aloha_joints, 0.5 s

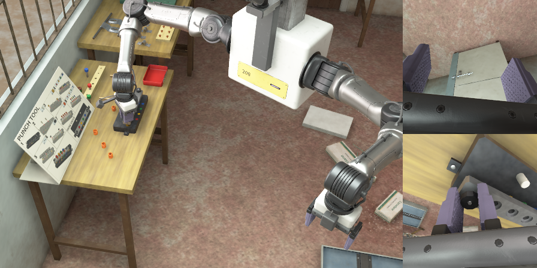R joints 27 85 -57 119 -110 67 57, 338 -454 73, 0 0 -100, -35 -94 0, 22. L joints 123 53 -119 63 108 -98 6, 578 511 437, 0 0 -100, 0 100 0, 94. Torso joints 366. Base. Camera 1327 685 1428, -57 -44 -70, -62 78 2
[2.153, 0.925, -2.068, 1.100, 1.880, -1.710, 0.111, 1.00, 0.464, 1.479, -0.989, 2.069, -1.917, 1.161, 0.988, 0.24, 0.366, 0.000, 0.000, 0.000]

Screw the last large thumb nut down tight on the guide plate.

[2.153, 0.926, -2.069, 1.102, 1.879, -1.710, 0.112, 1.00, 0.421, 1.477, -0.946, 2.072, -1.920, 1.165, 2.064, 0.00, 0.366, 0.000, 0.000, 0.000]
